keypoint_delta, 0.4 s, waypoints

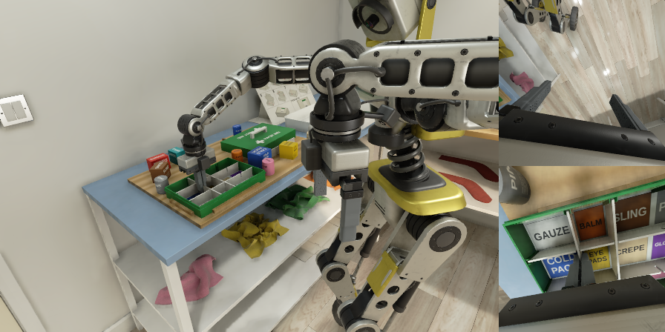R -194 474 840, 0 100 0, 70 0 71, 2. L 105 272 385, 0 100 0, 10 0 -100, 110. Base. Camera 519, -4 44 90, 100 9 0

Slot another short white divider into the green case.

R500501500491501491510501509 L500500500 B500500500
